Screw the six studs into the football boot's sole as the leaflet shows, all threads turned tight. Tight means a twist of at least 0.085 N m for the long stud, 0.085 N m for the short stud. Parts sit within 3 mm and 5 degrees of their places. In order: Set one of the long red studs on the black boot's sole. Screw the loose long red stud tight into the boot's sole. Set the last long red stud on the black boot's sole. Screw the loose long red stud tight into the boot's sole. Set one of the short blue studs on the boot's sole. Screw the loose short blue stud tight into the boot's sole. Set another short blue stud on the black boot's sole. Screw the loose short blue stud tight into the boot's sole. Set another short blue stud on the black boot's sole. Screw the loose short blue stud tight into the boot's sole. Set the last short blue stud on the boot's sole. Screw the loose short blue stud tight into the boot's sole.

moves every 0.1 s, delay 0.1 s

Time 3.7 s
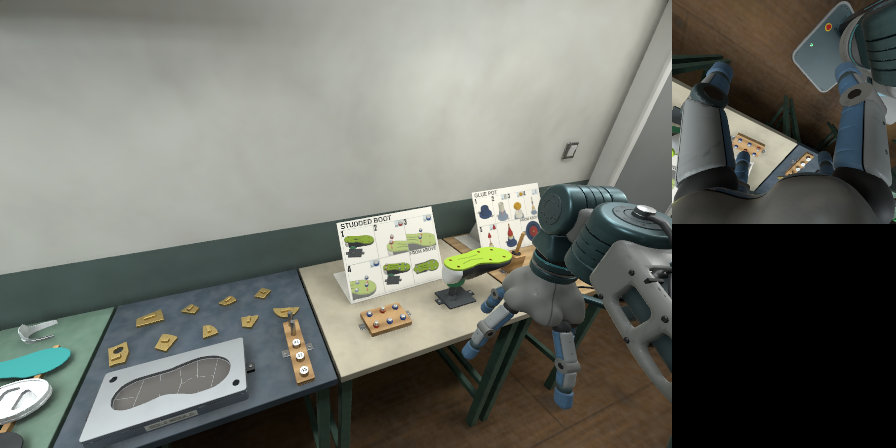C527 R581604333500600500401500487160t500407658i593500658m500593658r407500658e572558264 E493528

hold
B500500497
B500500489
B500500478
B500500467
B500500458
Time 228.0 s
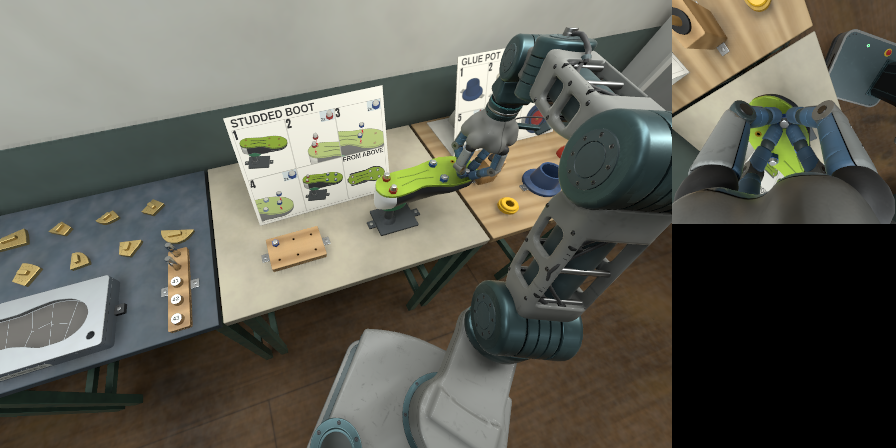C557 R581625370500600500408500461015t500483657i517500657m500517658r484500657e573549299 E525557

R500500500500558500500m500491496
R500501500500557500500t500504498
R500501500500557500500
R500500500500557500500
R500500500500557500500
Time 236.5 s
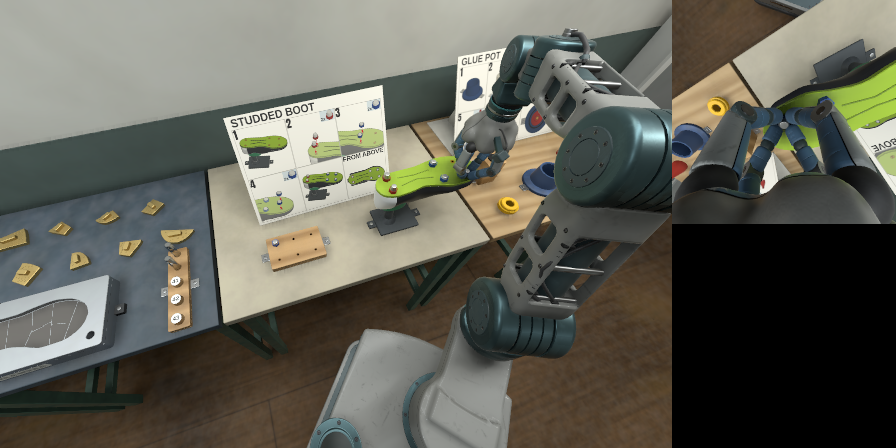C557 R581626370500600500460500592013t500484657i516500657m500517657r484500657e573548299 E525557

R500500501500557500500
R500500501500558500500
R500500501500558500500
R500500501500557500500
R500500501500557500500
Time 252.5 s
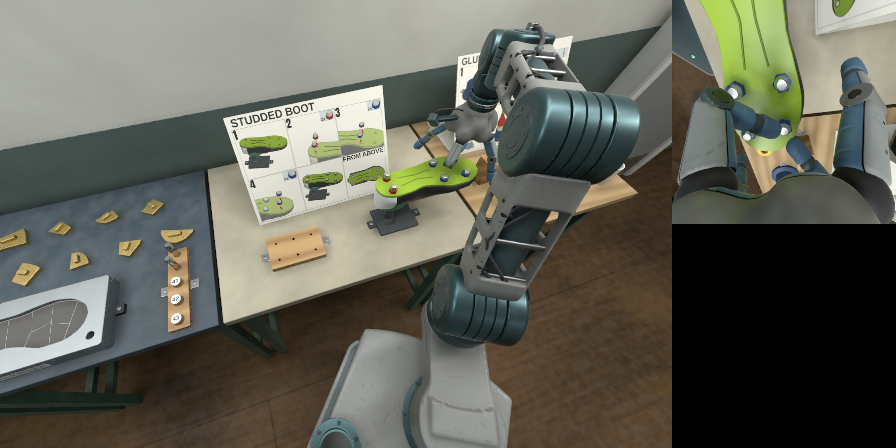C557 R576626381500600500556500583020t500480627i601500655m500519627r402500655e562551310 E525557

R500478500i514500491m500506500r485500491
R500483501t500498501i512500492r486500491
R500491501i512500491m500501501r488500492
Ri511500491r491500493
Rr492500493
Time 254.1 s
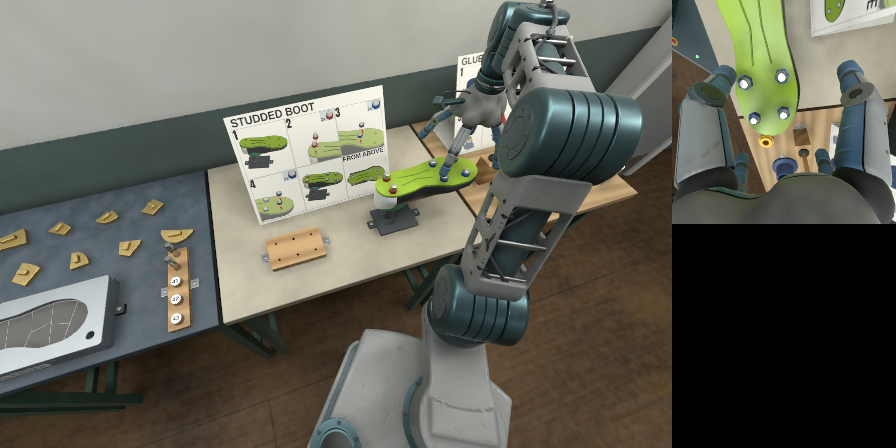C557 R576619381500600500556500583160t500409658i595500657m500590658r406500657e562551310 E525557

R500499499500488500500t500512500i487500500m500489500r514500501
R500499499500467500500
R500499499500451500500t500511500i488500500m500488500
R500500500500446500500t500511499i489500499m500490499r510500499
R500500500500446500500t500511500i489500500m500490500r511500500
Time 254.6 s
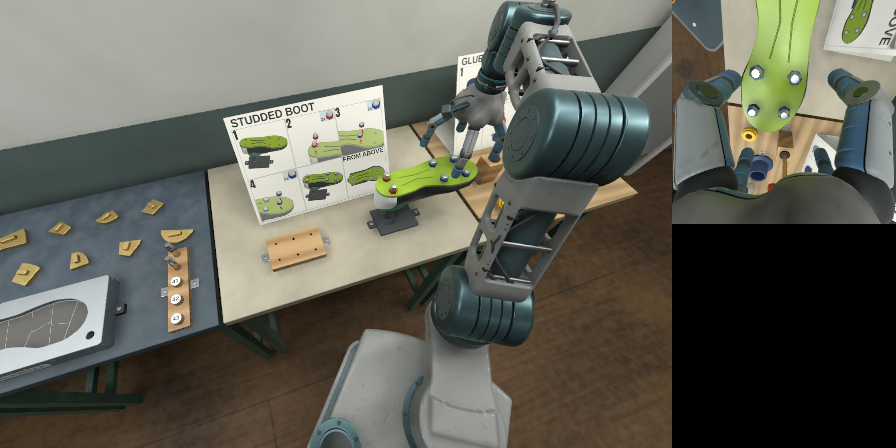C557 R576618381500600500509500600142t500420658i581500658m500581658r420500658e564551309 E525557

R500500500499446500500t500511500i489500500m500489500r511500500
R500500500499446500500t500512500i488500500m500488500r512500500
R500500500500445500500t500512500i488500500m500489500r511500500
R500500500500445500500t500512500i488500500m500489500r511500500
R501500500500446500500t500512500i488500500m500489500r511500500
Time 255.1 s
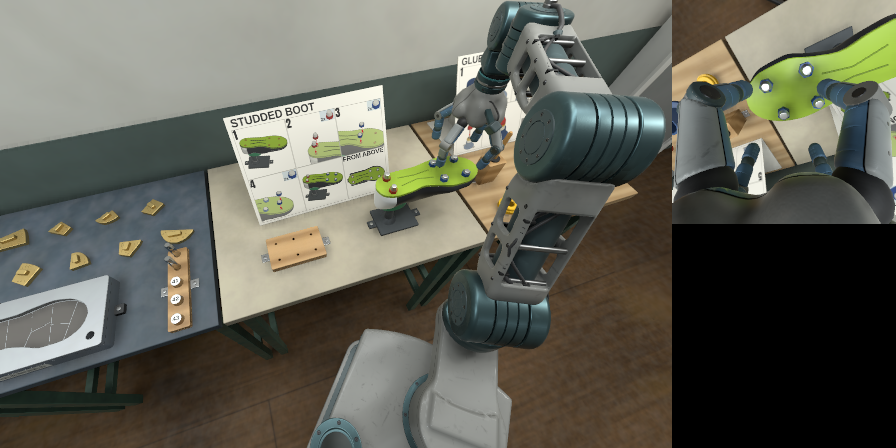C557 R576618381500600500422500562107t500438658i565500658m500565658r436500658e568552309 E525557

R500500501500446500500t500512500i488500500m500489500r512500500
R500500500500446500500t500512500i488500500m500488500r512500500
R500500499500445500500t500512500i488500500m500488500r512500500
R500500500500445500500t500512500i488500500m500488500r512500500
R500499500500446500500t500512500i488500500m500487500r513500500
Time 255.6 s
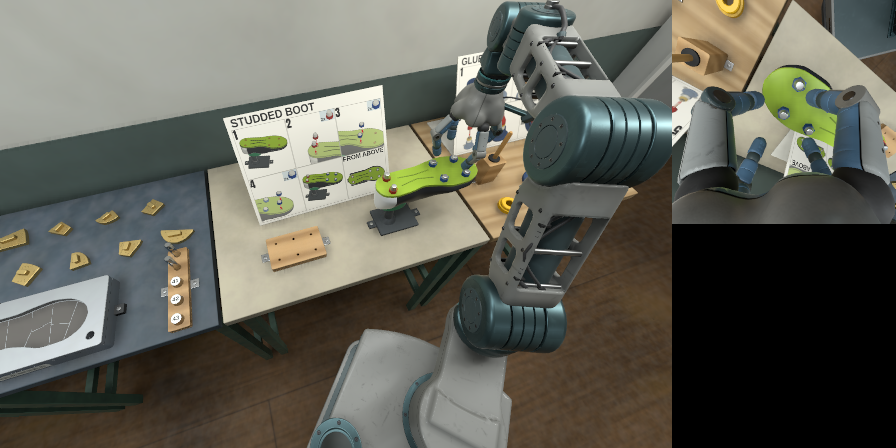C557 R576619381500600500405500469073t500456658i548500658m500549658r452500658e571553309 E525557

R500500500500446500500t500512500i487500500m500487500r513500500
R500500500500445500500t500513500i487500500m500487500r513500500
R500500500500445500500t500506500i487500500m500487500r513500500
R500500500500457501500t500506500i492500500m500489500r506500500
R501500500500479501500i494500500m500494500r506500500
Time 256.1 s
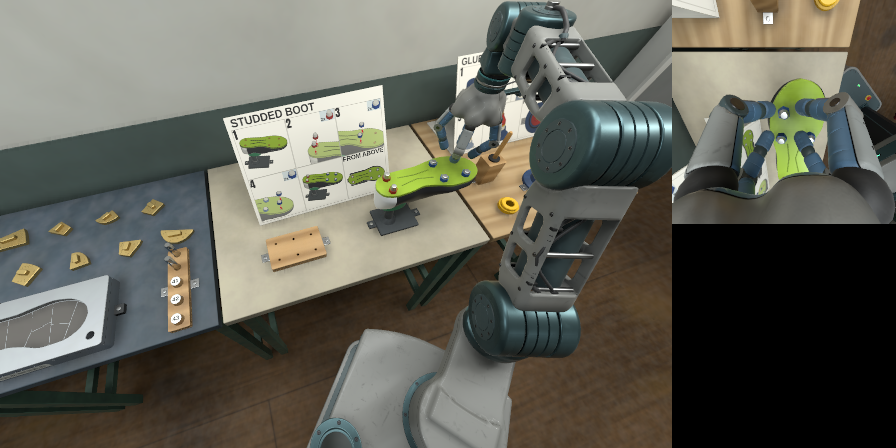C557 R576618381500600500472500404039t500473658i530500658m500531658r470500658e574554309 E525557

R500500500500494500500t500503499i497500499m500497499r503500499
Rt500506498i492500497m500493497r509500497
Rt500502499i498500499m500497499r503500499
Rt500504499i494500498m500493498r506500498
Rt500503499i495500498m500494498r505500498
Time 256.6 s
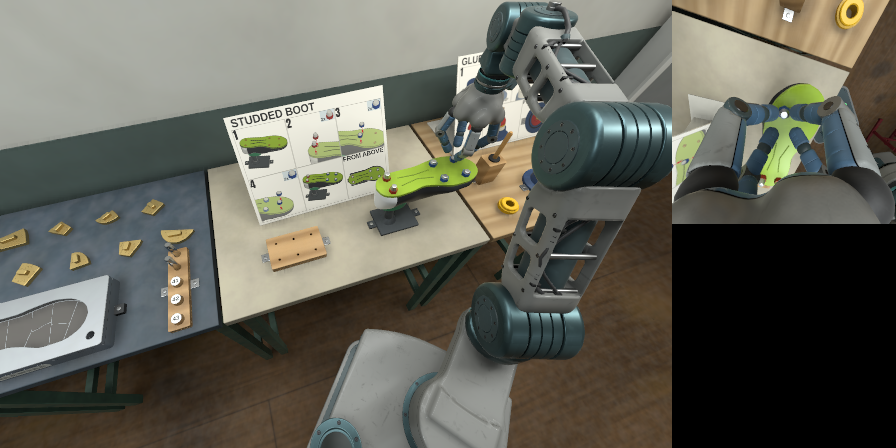C557 R576618381500600500483500402025t500478656i523500656m500523656r477500656e574554309 E525557

Rt500499500i501500500m500501500r499500500
Rt500501499i497500499m500498499r503500499
Rt500498501i503500501m500502501r497500501
R501503500t500502499i497500499m500496499r503500499
R501510500t500502500i497500499m500496499r503500499
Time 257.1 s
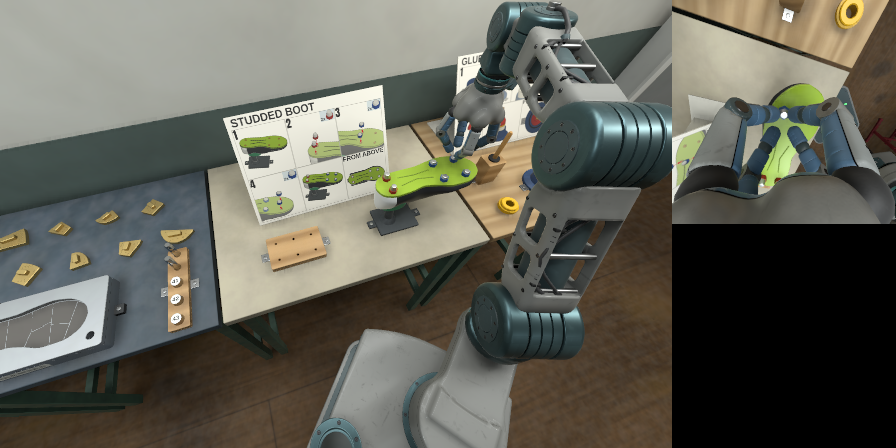C557 R576619381500600500482500402022t500479656i521500655m500520656r479500655e574554309 E525557

R500514500t500503499r504500499
R500513499
R500509499t500501502i501500503m500501503r499500503
R500505500m500501503r499500503
Rt500501502i501500503m500500503
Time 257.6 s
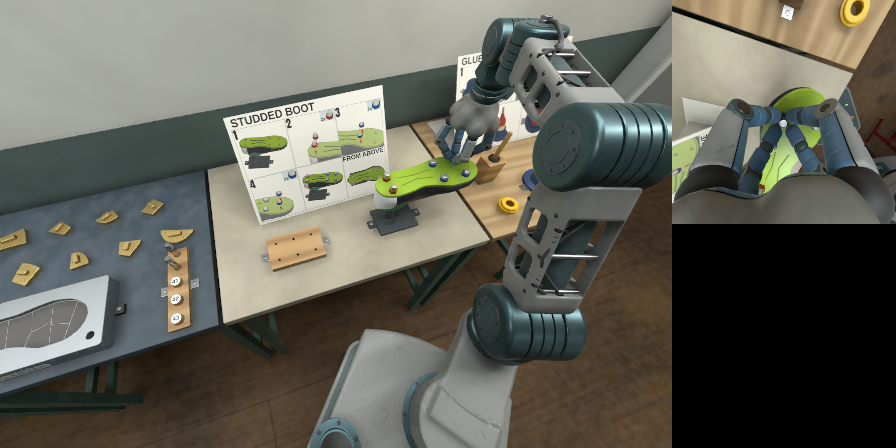C557 R576624381500600500482500402017t500482657i519500656m500518657r482500657e574554309 E525557

R499501500t500497501i497500501m500503501r503500501
Rt500497500i496500500m500502500r504500500
R500501500i495500500r505500500
Rt500503499i498500499m500496499r502500499
Rt500507498i493500497m500491497r506500497
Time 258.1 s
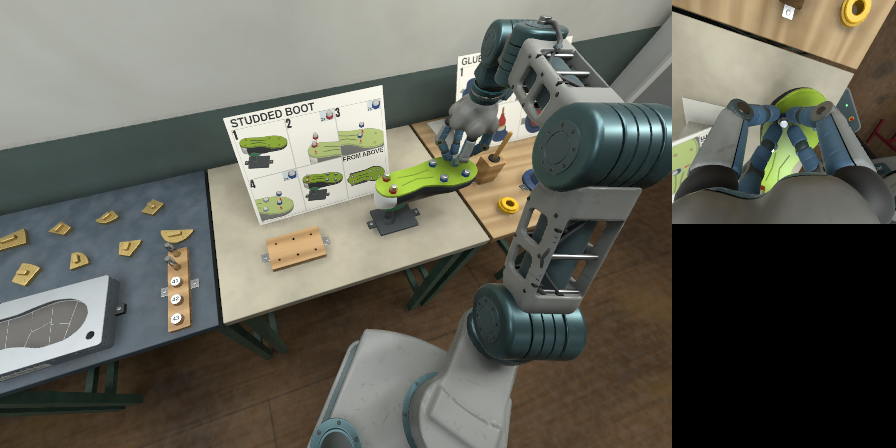C557 R576624381500600500482500402019t500480657i517500658m500518657r483500658e574554309 E525557

R500501500500503500500i492500495m500490496r508500495
R500501500500521500500t500505498
R500500500500542500500r507500496
R500500500500554500500m500493497
R500500500500557500500i493500497
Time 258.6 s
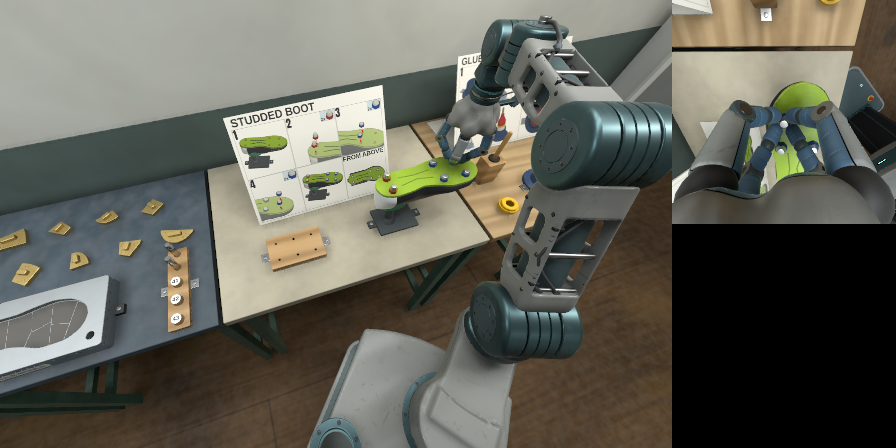C557 R576625381500600500438500422015t500482657i517500657m500517657r484500657e573553309 E525557

R500500500500558500500
R500500500500558500500
R500500500500558500500
R500500500500557500500
R500500500500557500500
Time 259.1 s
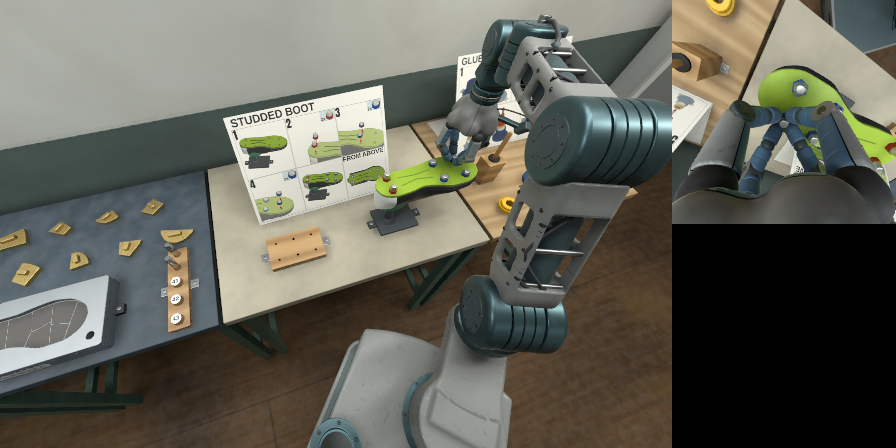C557 R576625381500600500401500514015t500482657i517500657m500517657r484500657e570552309 E525557

R500500500500557500500
R500500500499558500500
R500500500499558500500
R500501499500557500500
R500501499500557500500
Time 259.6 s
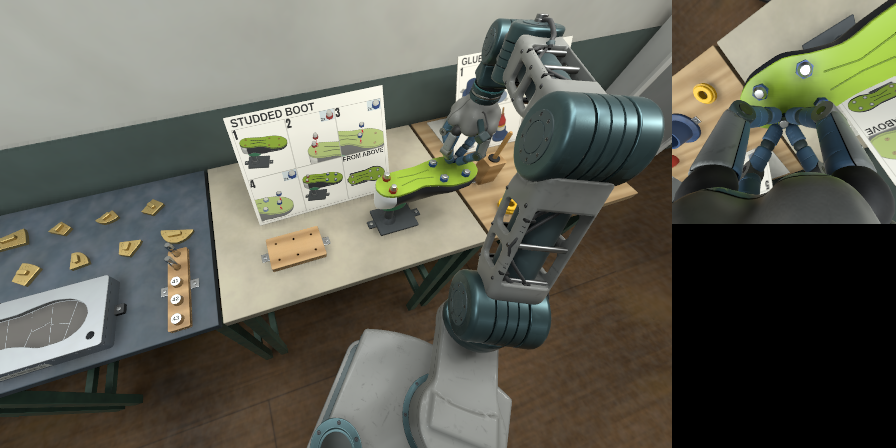C557 R576625381500600500462500592015t500483657i516500657m500517657r484500657e566552310 E525557

R500500499500557500500
R500500500500558500500
R500500500500558500500
R500501500500557500500
R500501499500557500500
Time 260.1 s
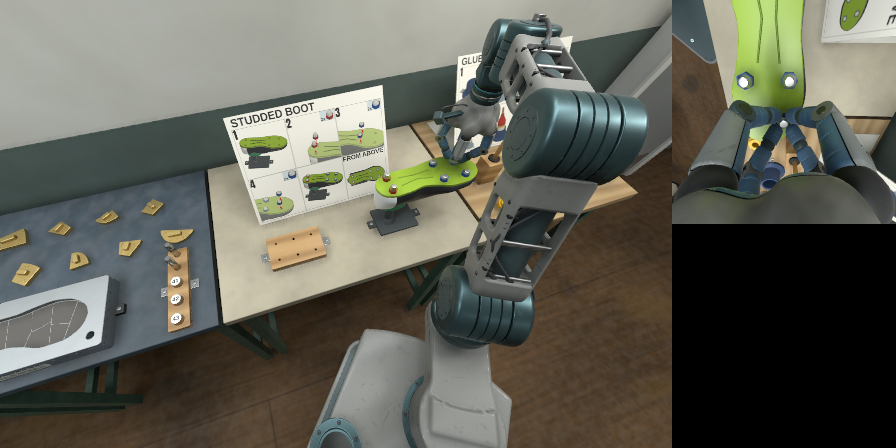C557 R576625381500600500560500580015t500483657i516500657m500517657r484500657e563551311 E525557

R500500499500557500500i494500497m500492496r506500497
R500500500500558500500
R500500500500558500500
R500501500500557500500
R500501500500557500500
